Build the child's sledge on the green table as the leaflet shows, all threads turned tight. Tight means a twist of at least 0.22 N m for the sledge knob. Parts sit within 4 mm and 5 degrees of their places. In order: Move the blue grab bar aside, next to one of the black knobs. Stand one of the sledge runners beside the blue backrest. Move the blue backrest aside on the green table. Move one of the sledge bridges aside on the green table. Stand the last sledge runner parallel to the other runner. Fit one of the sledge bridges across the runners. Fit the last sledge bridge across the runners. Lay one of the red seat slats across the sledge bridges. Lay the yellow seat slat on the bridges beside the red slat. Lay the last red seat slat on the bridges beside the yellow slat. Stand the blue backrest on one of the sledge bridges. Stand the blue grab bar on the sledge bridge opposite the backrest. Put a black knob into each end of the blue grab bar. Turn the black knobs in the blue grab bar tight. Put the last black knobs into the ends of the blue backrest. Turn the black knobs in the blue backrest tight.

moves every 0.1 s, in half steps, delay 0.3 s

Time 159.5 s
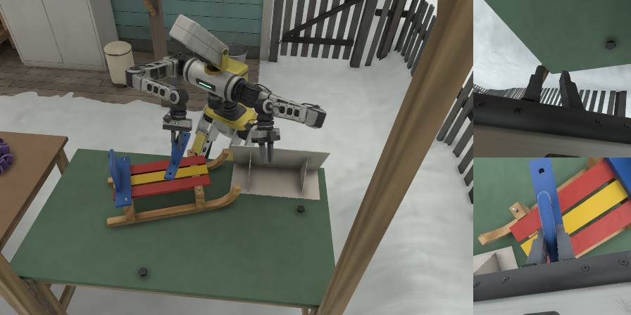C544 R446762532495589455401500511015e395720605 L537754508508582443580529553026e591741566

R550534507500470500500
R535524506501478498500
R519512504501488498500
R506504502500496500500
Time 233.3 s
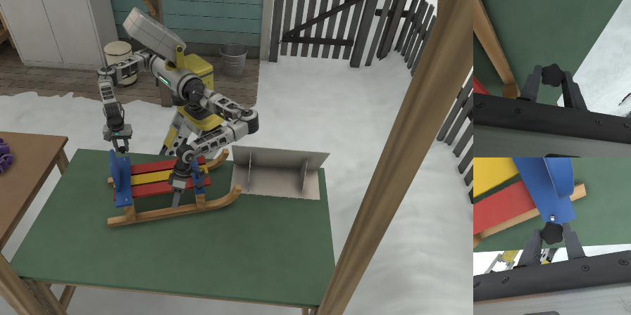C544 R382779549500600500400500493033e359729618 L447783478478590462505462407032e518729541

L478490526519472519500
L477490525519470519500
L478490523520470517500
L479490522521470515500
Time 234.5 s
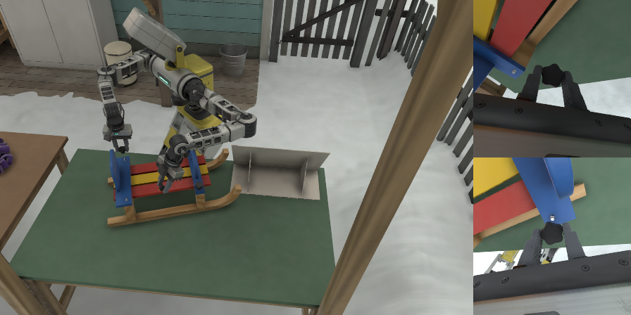C544 R382779549500600500400500493033e359729618 L433777493464591482569513428032e516732539

L474488511523470512500
L476488509524472511500
L474490508526472509500
L474488505523470509500
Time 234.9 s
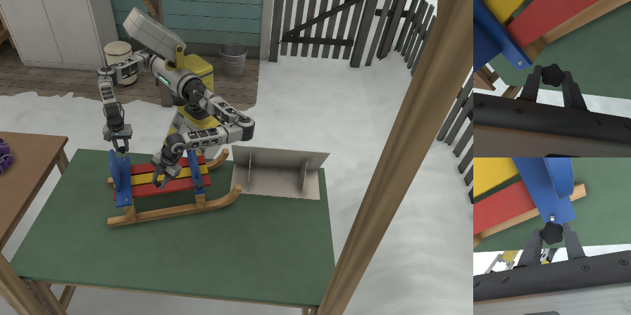C544 R382779549500600500400500493033e359729618 L428775495459591488581529449032e514734537

L475490507524470508500
L474488505524472508500
L473488503524472508500
L474488501525470506500
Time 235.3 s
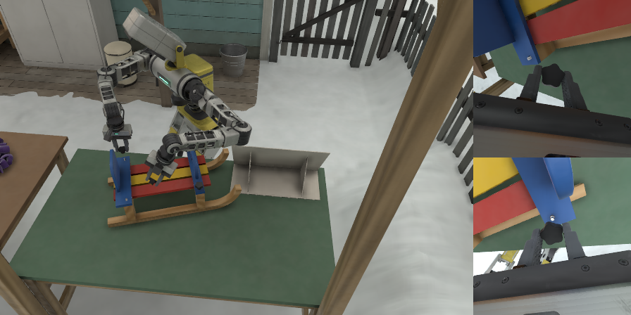C544 R382779549500600500400500493033e359729618 L423772497455589495587542474032e510738534

L473490503525470506500
L472490501525472506500
L471488499528472506500e477508488
L471488499528472506500e472508487
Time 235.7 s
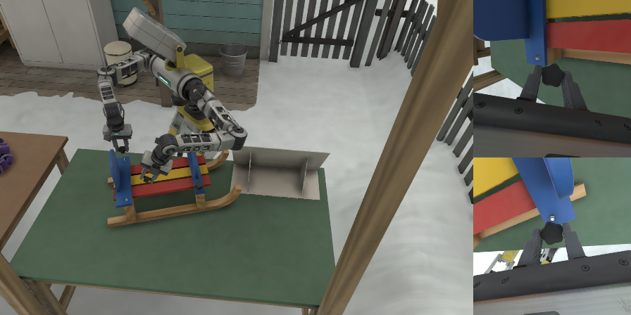C544 R382779549500600500400500493033e359729618 L417770498451587501587549501032e506742531

L471488499526472505500e470514487
L471490499528472503500e470512487
L470488497528474503500
L469488495528474503500
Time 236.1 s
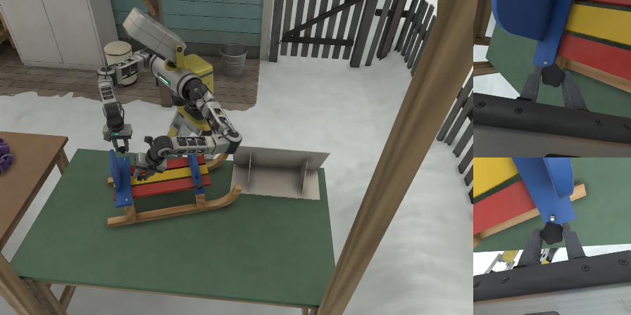C544 R382779549500600500400500493033e359729618 L412767498447585507583550526032e500744528

L469488495528474503500
L468488496529474501500
L468488496529474501500
L468488493530474500500
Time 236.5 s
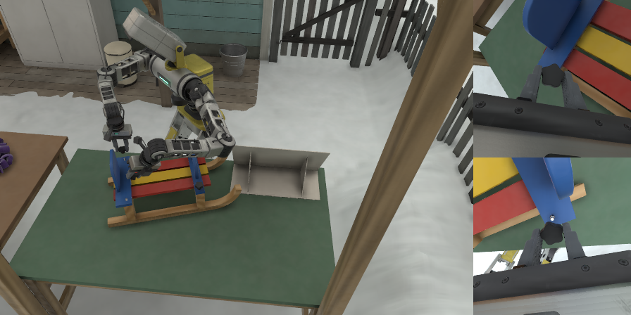C544 R382779549500600500400500493033e359729618 L405765497443581514573542554032e493747526

L468488493530474500500
L465488494530474500500
L468488493528476499500
L468490493528476499500
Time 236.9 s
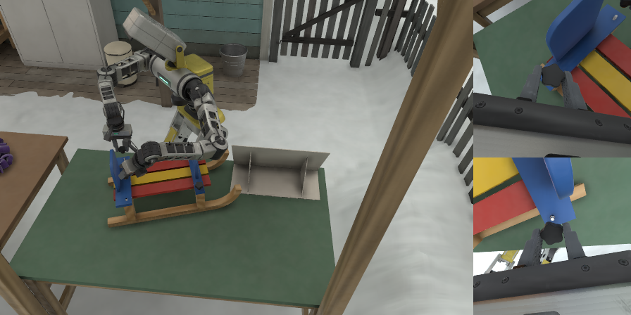C544 R382779549500600500400500493033e359729618 L398762496440577520561527575032e486748524

L469504495527478497500
L474522495524482498500
L484558495516490499500
L492586497
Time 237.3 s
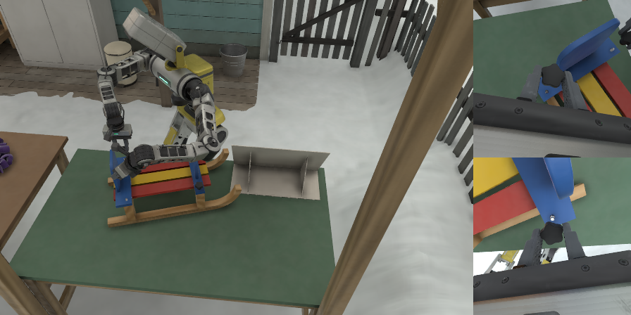C544 R382779549500600500400500493033e359729618 L391760495437573525546509588032e478749522

L498584499502498501500
L500564500
L502534501
L500512500
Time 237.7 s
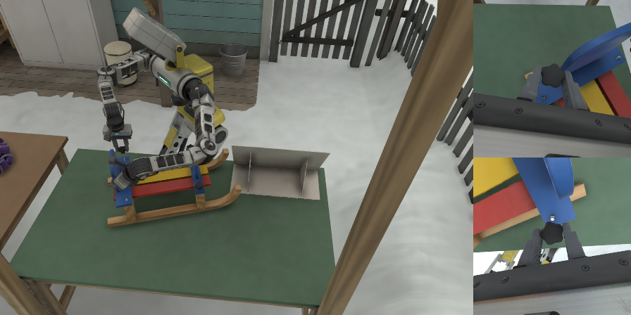C544 R382779549500600500400500493033e359729618 L388774494436571528540500592032e476753523

hold
hold
R500516500 L512510497
R499532502 L524520491
R499540502 L532528487
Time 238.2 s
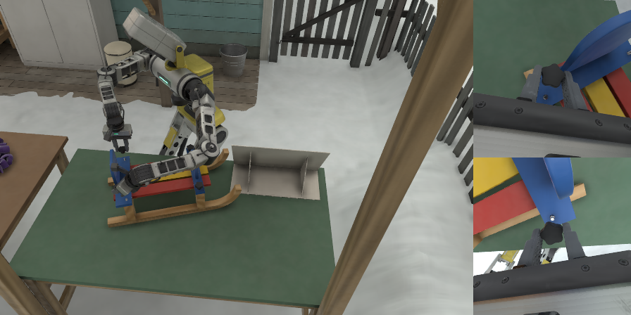C544 R382779549500600500400500493033e359729618 L388780494435571528540500592032e477757524

R500538500 L532530487
R502528501 L522530491
R502520501 L509526494
R500512500 L501520498
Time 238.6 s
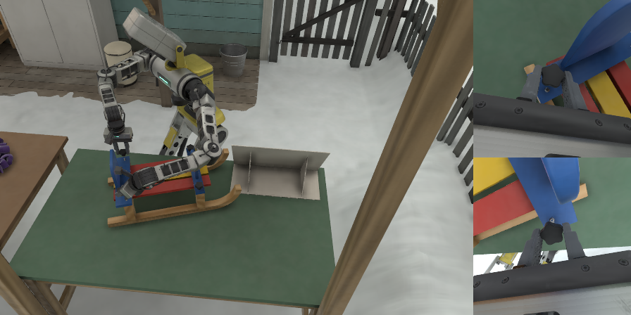C544 R382784550500600500400500493033e358732618 L391783493435571528540500592032e480757525

R500508500 L500516500
R500504500 L500512500
L500514500500500497500
L500516500
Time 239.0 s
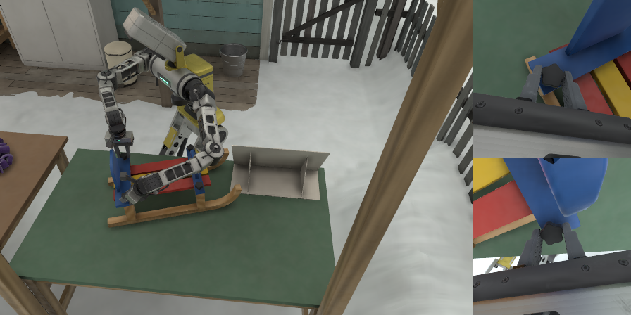C544 R382789550500600500400500494033e358734618 L395789491435571528540500592032e482759525

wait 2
L500506500e501492498
L499496502
L493482502
L486470505
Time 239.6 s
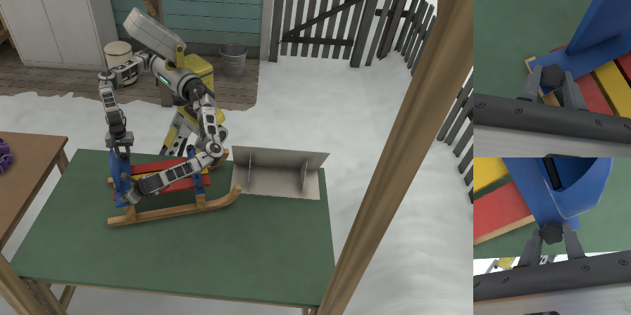C544 R382790550500600500400500494032e358735618 L395789491434570528540500592032e482759525

L478466509
L474472511
L476476509
L481484509
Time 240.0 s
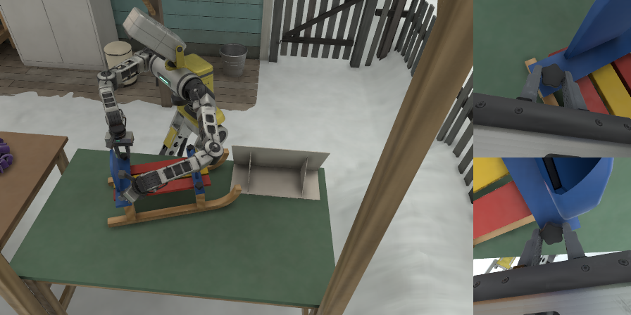C544 R382790550500600500400500494032e358734618 L393786492435571528540500592032e481757525

L491490506
hold
hold
hold
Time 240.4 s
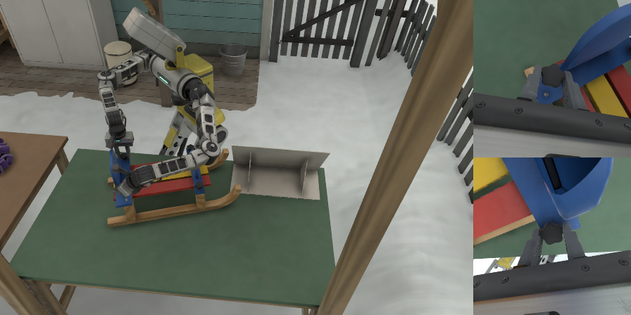C544 R382790550500600500400500494032e358734618 L389781494435571528540500592032e478756524

L512510494
L523520489
L530526487
L528528489
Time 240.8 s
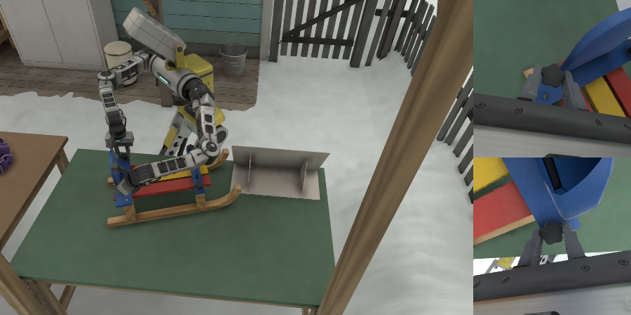C544 R382790550500600500400500493032e358734618 L388780494435571528540500592032e478756524

L520528493
L508524496
L501520498
L500516500
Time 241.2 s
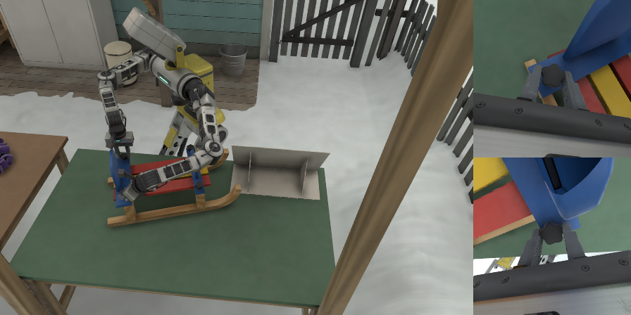C544 R382790550500600500400500493032e358734618 L394786491435571528540500592032e482757525

L500512500
L500508500
hold
L501504498
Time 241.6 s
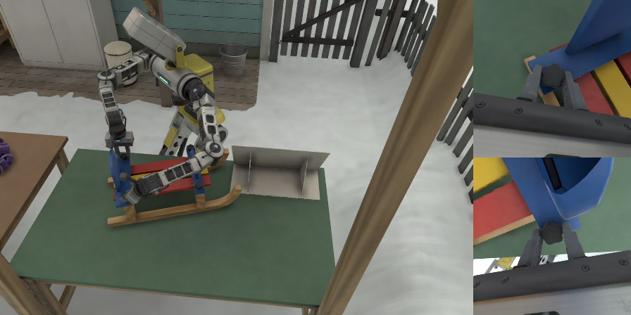C544 R382790550500600500400500493032e358734618 L395789491435571528540500592032e482758525

hold
hold
L501504498500500500516
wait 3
L499500502498500496500
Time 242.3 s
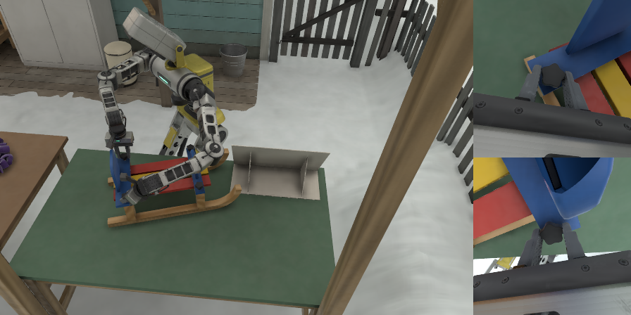C544 R382790550500600500400500493032e358734618 L395790491435571528540500592048e482759525

L500500500496500489500
L500500500491500481500
L500502500489500474500
L500502500488500469500
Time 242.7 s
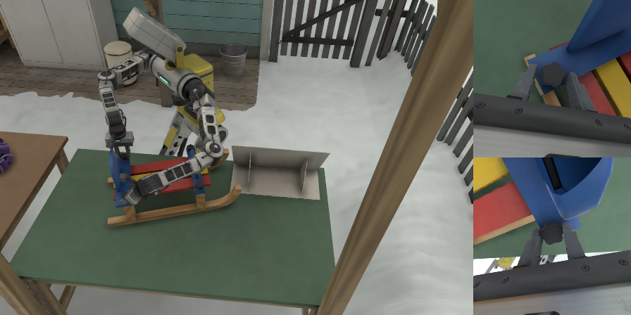C544 R382790550500600500400500493032e358734618 L395791491437573527540500592048e482759525

L502502501487500468500
L503500500485500467500
L503500500487500468500
L502500497487500468500
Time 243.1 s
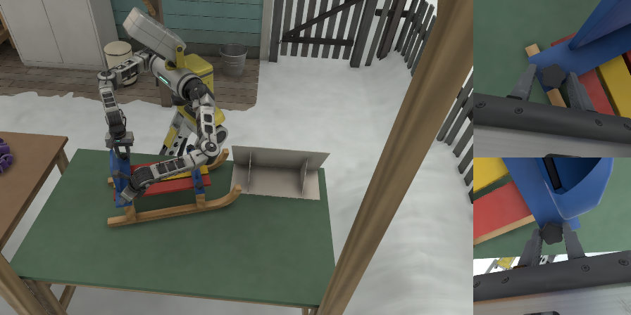C544 R382790550500600500400500493032e358734618 L395791491452585521540500592048e478756524

L504500498487500468500
L503498500487500468500
L503498500487500468500
L501498498487500470500
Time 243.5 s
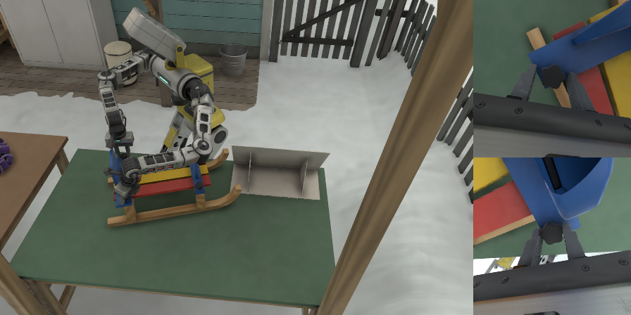C544 R382790550500600500400500493032e358734618 L395791491471595513540500592048e471753523

L501498498489500477500
L503498500493500485500
hold
hold
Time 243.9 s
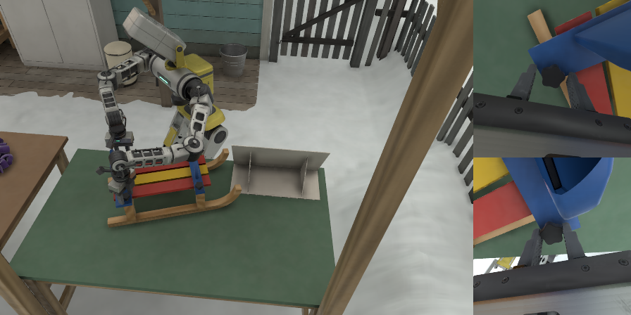C544 R382790550500600500400500493032e358734618 L396790491496600502540500592048e462750522

hold
L500500500500500500480
hold
hold
hold
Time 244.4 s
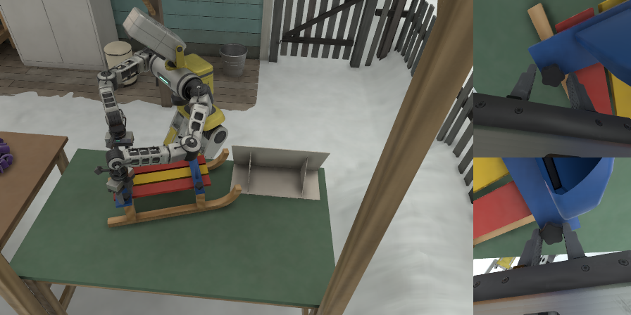C544 R382790550500600500400500493032e358734618 L396790491500600500540500592048e460749522

hold
L500504500
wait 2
R500502500500538500506 L500504500500540500500
R500502500500576500500 L498504499500578500500e506492499
R500502500500594500500 L500504500500594500500
R500502500500596500500 L500504500500596500500
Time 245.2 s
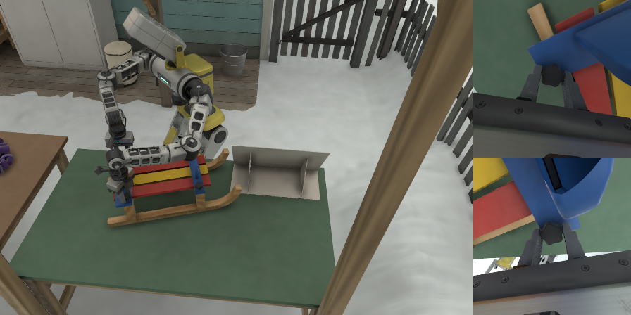C544 R382790550500600500400500493032e358734618 L396790491500600500540500592033e460749522

R500502500500596500500 L499504502500598500500
R500502500500582500510 L499504502500598500500
R500502500500512500508 L500504503500596500500
R500500500500436500500 L502504501500582500510
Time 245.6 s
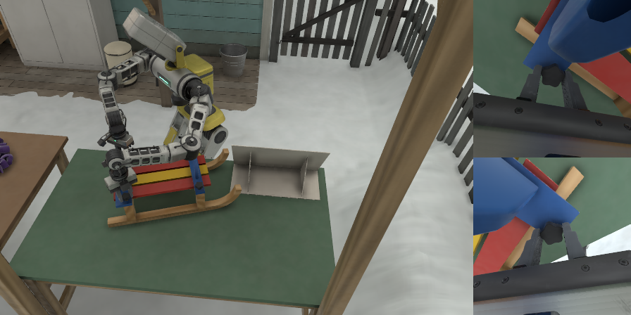C544 R382790550500600500414500552033e358734618 L396790490500600500585500552033e460748522

R500498500500394500500 L502504501500512500509e501496498
R500498500500386500500 L502502501500436500500
R500500500500386500500 L499498502500396500500
R500500500500386500500 L500500500500388500500
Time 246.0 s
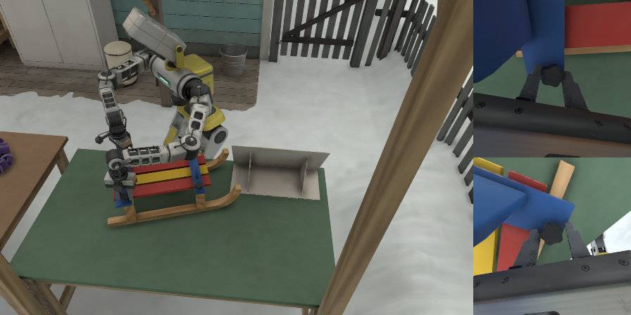C544 R382790550500600500427500568041e358734618 L396790490500600500600500495034e460748522

R498500499500386500500 L500500500500386500500e500500500
R498500499500402500487 L500500500500386500500
R500500500500478500500 L500500500500386500500
R502500501500562500500 L500502500500402500487
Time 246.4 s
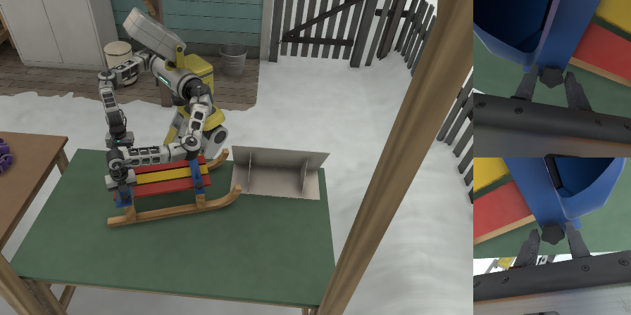C544 R382790550500600500401500483041e358735618 L396791491500600500588500548042e460748522

R502500501500606500500 L500500500500478500500
R502500501500614500500 L500498500500562500500
R502500501500614500500 L500498500500604500500
R500500500500614500500 L500498500500612500500e506490499
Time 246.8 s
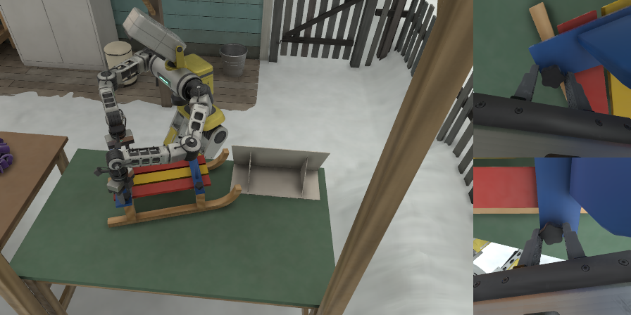C544 R382790550500600500406500465032e358735618 L396791491500600500528500596034e460749522

R500500500500614500500 L500498500500614500500
R500500500500598500510 L500498500500614500500
R500500500500522500509 L502498501500614500500
R500500500500438500500 L502498501500600500510
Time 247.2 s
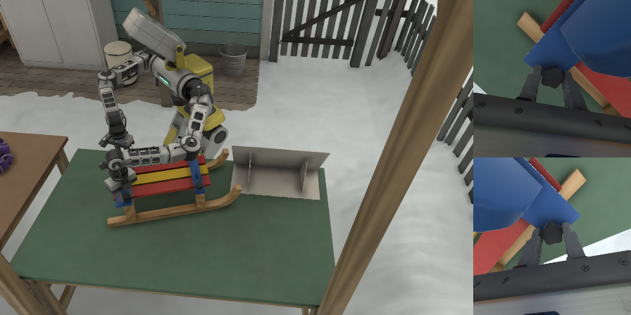C544 R382790550500600500407500536032e358734618 L396791491500600500570500571033e460748522

R500500500500396500500 L502498501500522500508
R500500503500388500500 L502498501500438500500e503496500
R500500500500386500500 L500502500500396500500
R500500500500386500500 L500500500500388500500
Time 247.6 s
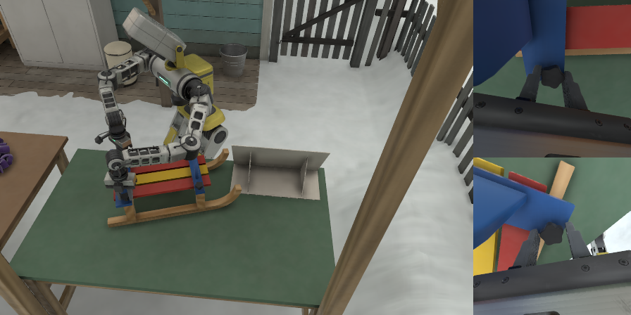C544 R382790549500600500421500561041e358734618 L396791491500600500599500490041e460748522

R500500500500386500500 L500500500500386500500
R500500500500400500487 L500500500500386500500
R500500500500478500500 L500502500500386500500e502504501
R502500501500562500500 L500500500500400500487
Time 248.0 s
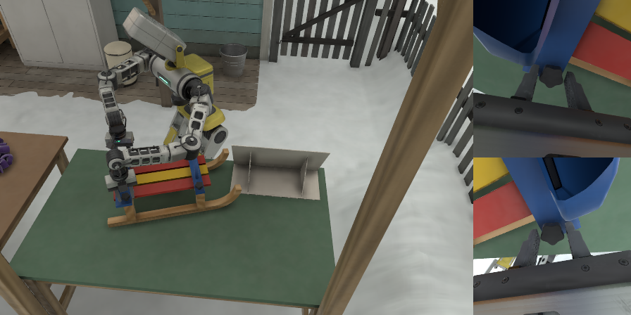C544 R382790550500600500400500493041e358734618 L396791491500600500592500538041e460748522

R502500501500606500500 L500500500500478500500
R500500500500614500500 L500500500500562500500
R500500500500614500500 L498500499500606500500
R500500500500614500500 L500500500500614500500
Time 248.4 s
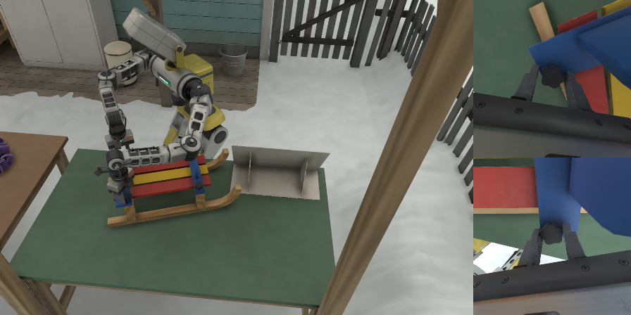C544 R382790550500600500406500465032e358734618 L396791491500600500528500596040e460749522

R500500500500614500500 L500500500500614500500e504488498
R500500500500598500510 L500500500500614500500
R500500500500522500509 L502500501500614500500
R500500500500438500500 L502500501500598500510
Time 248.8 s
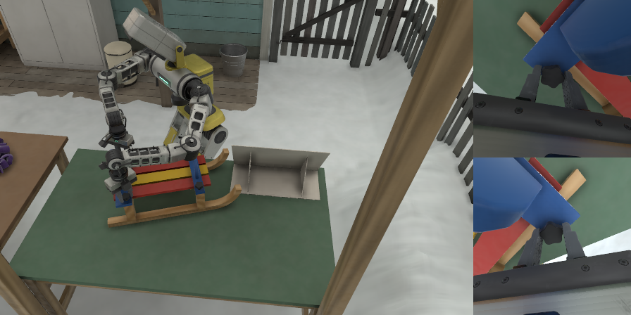C544 R382790550500600500407500536032e358734618 L396791491500600500570500571034e460749522

R500498500500396500500 L502500501500522500508
R500498500500386500500 L500500500500438500500
R500500500500386500500 L500500500500396500500
R500502500500386500500 L500500500500388500500e500500500
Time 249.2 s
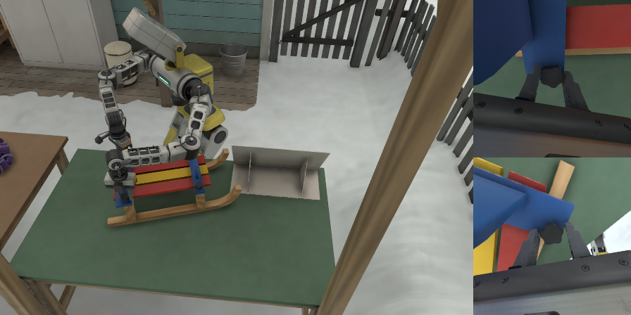C544 R382790550500600500421500561041e358734618 L396791490500600500600500490044e460747522

R500500500500386500500 L500500500500386500500
R500500500500402500487 L500500500500386500500
R500500500500478500500 L499500502500386500500
R500500500500562500500 L500500500500402500487
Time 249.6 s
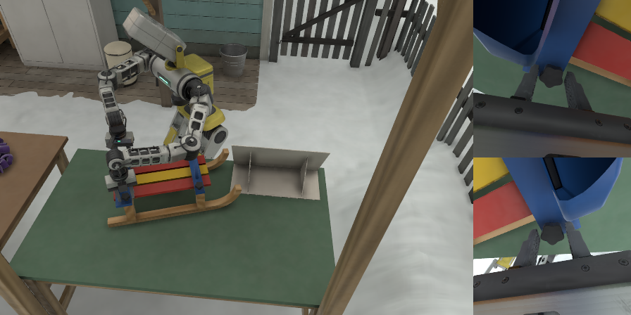C544 R382790550500600500401500483041e358734618 L396791491500600500588500547042e460748522

R502500501500606500500 L500500500500478500500
R502500501500614500500 L501500498500560500500e504490498
R502500501500614500500 L501500498500604500500
R500500500500614500500 L501500498500614500500
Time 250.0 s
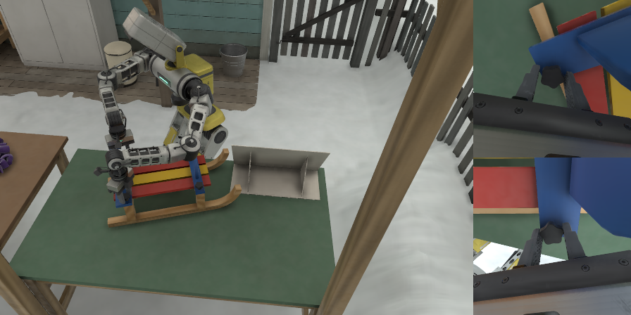C544 R382790549500600500410500456033e358734618 L396791491500600500535500594039e459749522

R500500500498614499500 L501500498500614500500
R500500500498598499510 L501500498500614500500
R500500500500522500508 L500500500500614500500
R500500500500438500500 L503500500500598500510
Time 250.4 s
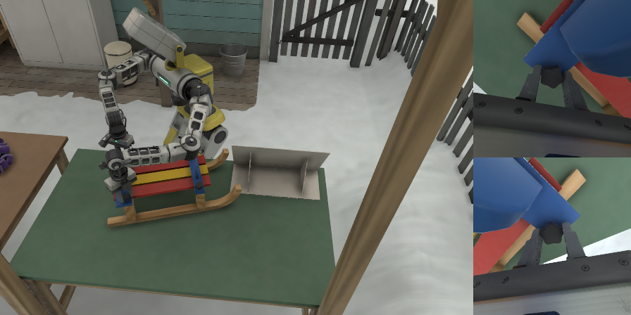C544 R382790549500600500411500545033e358734618 L396791491500600500577500564034e460748522

R500500500500396500500 L503500500500522500507e506494499
R500500500500386500500 L500500500500440500500
R500500500502386501500 L497500500500396500500
R500500500502386501500 L499500502500386500500
